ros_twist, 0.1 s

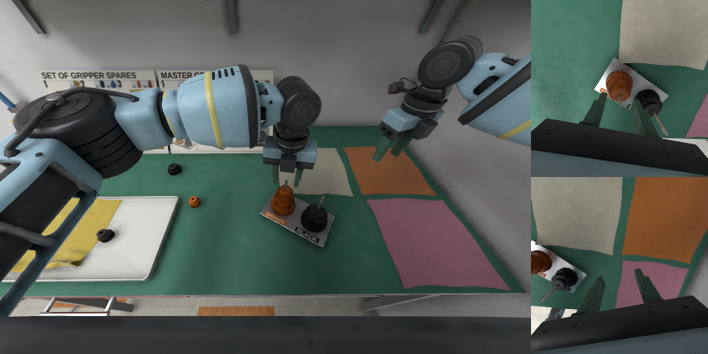R 544 -318 1003, 0 0 -100, 35 -94 0, 53. L 492 -53 955, 0 -1 -100, -17 -98 1, 44. Base. Head 0 49. Camera 192 0 1310, 66 0 -75, 0 -100 0

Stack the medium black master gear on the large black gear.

right_twist: {linear: {x: 0.000, y: 0.000, z: 0.000}, angular: {x: 0.00, y: 0.00, z: 0.00}}
right_gripper: {position: 0.053}
left_twist: {linear: {x: 0.034, y: 0.076, z: 0.102}, angular: {x: 0.08, y: -0.01, z: 0.00}}
left_gripper: {position: 0.047}
cmd_vel: {linear: {x: 0.000, y: 0.000}, angular: {z: 0.00}}
head: {pan: 0.00, tilt: 0.00}
